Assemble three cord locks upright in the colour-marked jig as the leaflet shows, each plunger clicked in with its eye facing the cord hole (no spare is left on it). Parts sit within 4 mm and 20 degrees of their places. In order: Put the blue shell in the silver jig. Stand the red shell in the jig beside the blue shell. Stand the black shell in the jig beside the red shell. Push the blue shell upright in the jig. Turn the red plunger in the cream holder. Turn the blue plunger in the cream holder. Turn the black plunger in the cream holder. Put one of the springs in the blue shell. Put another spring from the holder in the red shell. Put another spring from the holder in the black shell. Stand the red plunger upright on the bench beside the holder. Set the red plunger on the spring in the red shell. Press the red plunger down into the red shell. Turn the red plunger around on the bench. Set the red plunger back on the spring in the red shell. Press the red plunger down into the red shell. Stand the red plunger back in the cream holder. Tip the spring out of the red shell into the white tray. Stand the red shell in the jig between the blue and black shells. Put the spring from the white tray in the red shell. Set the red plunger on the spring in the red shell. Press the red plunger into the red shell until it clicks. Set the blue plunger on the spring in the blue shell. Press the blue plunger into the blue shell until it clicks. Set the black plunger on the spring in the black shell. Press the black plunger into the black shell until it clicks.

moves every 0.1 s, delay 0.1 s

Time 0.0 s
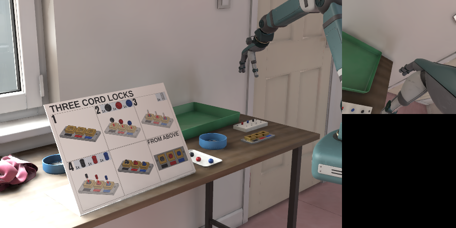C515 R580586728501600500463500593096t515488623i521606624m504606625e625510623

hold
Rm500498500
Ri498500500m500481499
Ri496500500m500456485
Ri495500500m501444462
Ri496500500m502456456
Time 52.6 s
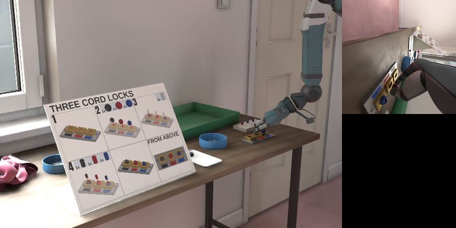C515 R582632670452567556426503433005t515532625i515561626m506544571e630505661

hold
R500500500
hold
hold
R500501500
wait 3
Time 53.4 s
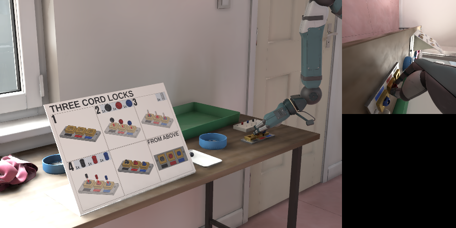C515 R582633670452567556426503433005t515532625i515561626m506544571e630506662

R500500500
hold
hold
hold
R500499499
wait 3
Rt500501500i500499500
Rt501500500i500499500
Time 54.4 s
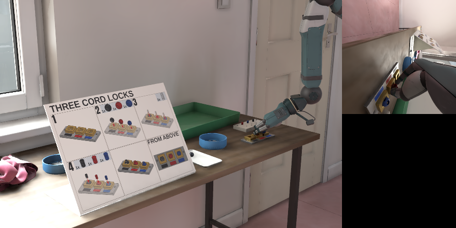C515 R582632670452567556426503433005t515532625i515561626m506544571e630505661

Rt500498500i500502500
Rt500496500i500504500
Rt500496500
Rm500500501
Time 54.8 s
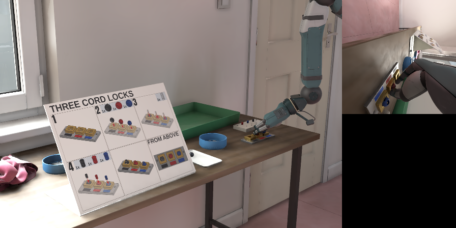C515 R582632670452567556426503433010t515529625i515564626m506544571e630505661

Rm500500502
hold
R501499500m500500502
R501498500
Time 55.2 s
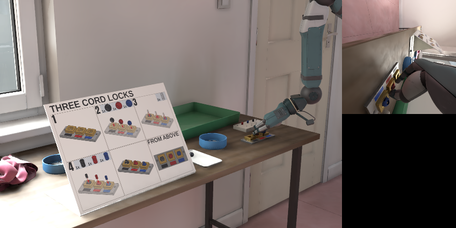C515 R582632670452567556426503433012t515528625i515565626m507544573e630505661

R500495500
R500493500
R498490499499500500500
R494487496496502500500
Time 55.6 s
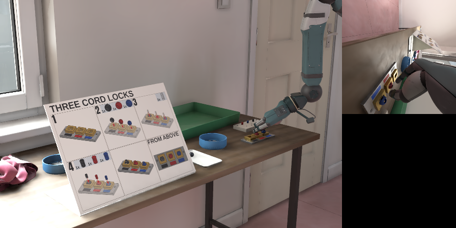C515 R582629670452567556426502433012t515528625i515566626m507544574e632502661

R487483491490505501500
R478479485483509501500
R471478481477512501500
R468479479475513501500
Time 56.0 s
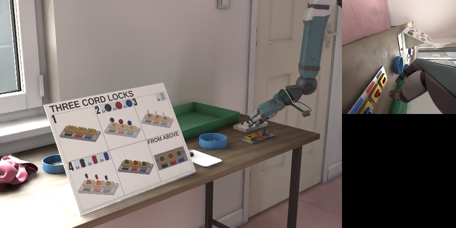C515 R574622664457578545418487444012t515528625i515566626m507544574e638496659

R466482478474513501500
R465485477474513501500
R465489476474513501500
R465492476474514500500
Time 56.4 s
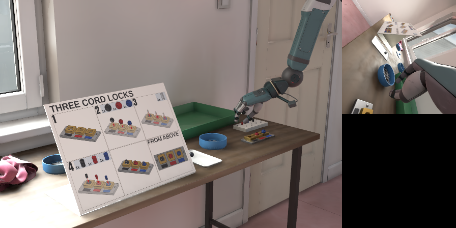C515 R560616653463591520410470469012t515528625i515566626m507544574e639495656

R465495477474514500500
R465498477474514500500
R466501477474514500500
R467504478474514500500
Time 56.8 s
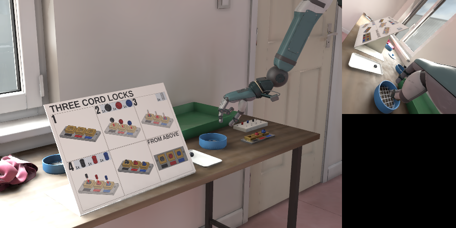C515 R545615643465593492406465501012t515528625i515566626m507544574e634500653

R467507479474514499500
R468511480474514499500
R470515481475514499500
R471520481475514499500
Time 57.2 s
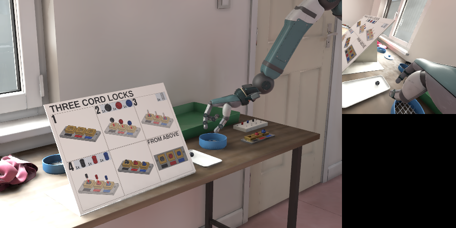C515 R531619633463586465409474532012t515528625i515566626m507544574e627510650

R474523483476513499500
R477523486478512499500
R481521489481510499500
R485520491485508499500
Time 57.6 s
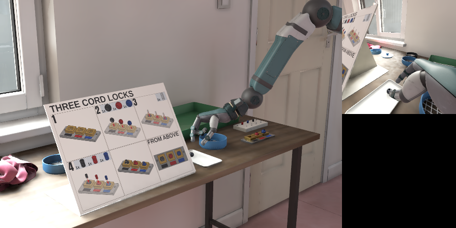C515 R521628625457572446416491554012t515528625i515566626m507544574e621525647

R490518494489506499500
R495515498
R499510500498501500500
hold
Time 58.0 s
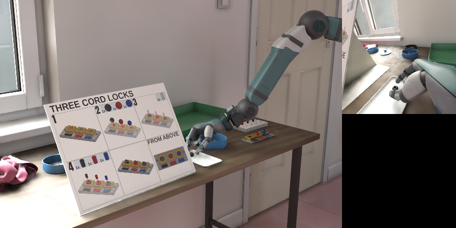C515 R518634623455567441419498559012t515528625i515566626m507544574e619532646

hold
R500500501
hold
R499501500t500506500i500494500
R498502498
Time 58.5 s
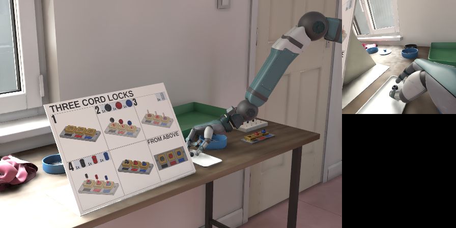C515 R518634623455567441419498559012t515528625i515566626m507544574e619532646

R498502498t500506500
R498501499t500503499i501496499
Rt500503499m500500499
hold
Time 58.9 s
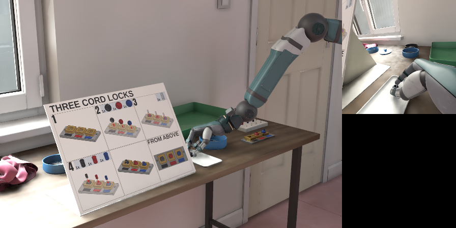C515 R517635622455567441419498559004t516533625i516560626m507544574e618533646

Rm500500498
hold
R499499500505497497500
R498499499514491491500
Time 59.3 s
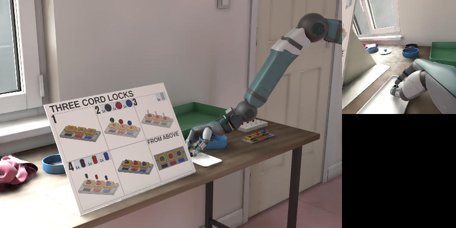C515 R517635622457569442418497557004t516533624i516560626m507544572e618533646

R497498497521486487500
R496498497524482487500
R496498497525478489500
R497498496525475491500
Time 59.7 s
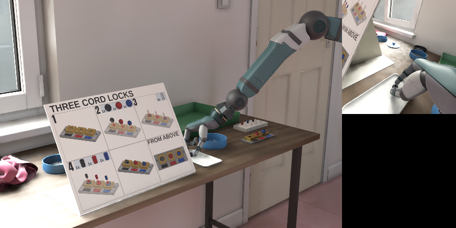C515 R516635622483591462406497533004t516533624i516560626m507544572e619532645

R498499495526472494500
R499500495526468497500
R499500496521474499500
R499500498510487500500
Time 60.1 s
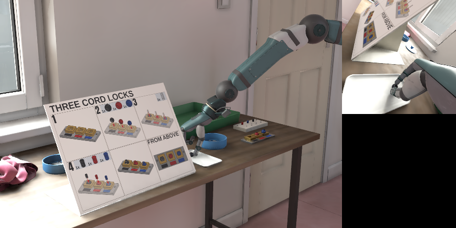C515 R516635621498600493400497492004t516533624i516560626m507544572e618535643

hold
R501501500500500500500
hold
hold
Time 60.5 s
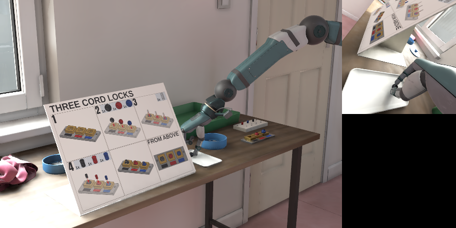C515 R516635621498600495401498489004t516533624i516560626m507544572e618535643

Rt500501500i500498500
R500500500t501500500i500499500
Rt500498500i500502500
Rt500496500i500504500
Rt500496500i500505500
hold
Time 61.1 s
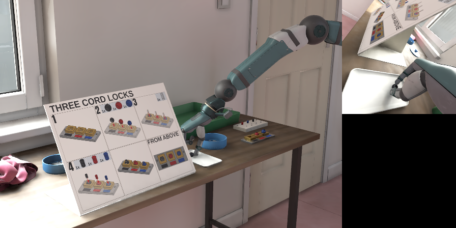C515 R516635621498600495401498489008t516530625i516563626m507544572e618535643

Rm500500501
Ri499501500m500500502
R499499500t499500500
R499498500
R501498501496504501500
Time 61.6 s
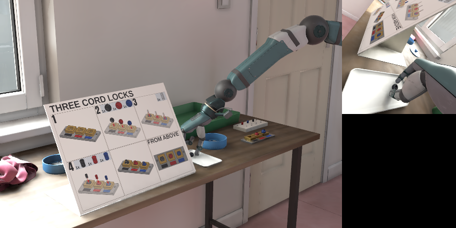C515 R516635621498600495401498489011t515528625i515566626m507544574e618535643

R502497503489513503500
R502498505481521506500
R503499506474528508500
R505502506469530509500
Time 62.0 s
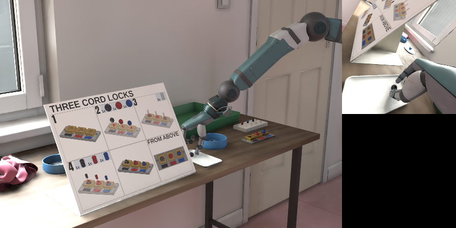C515 R516634622489597477401492513011t515528625i515566626m507544574e619531645

R505504506466530510500
R505506506468525509500
R504507505475519506500
R502505503484511504500
